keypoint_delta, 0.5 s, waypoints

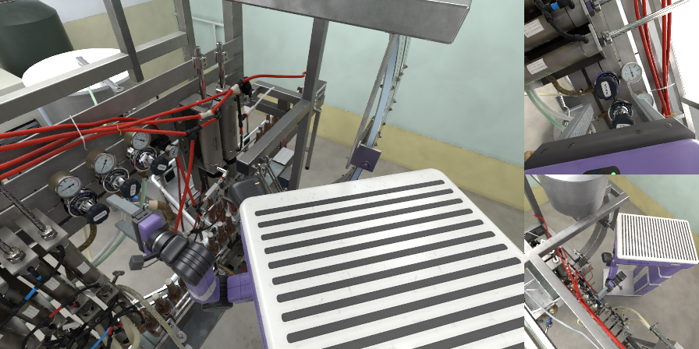R -362 571 414, -85 0 53, 9 -99 14, 82. Camera 2156, 2 71 70, 100 -3 0

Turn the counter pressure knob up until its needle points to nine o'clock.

R522499571485490476515508524
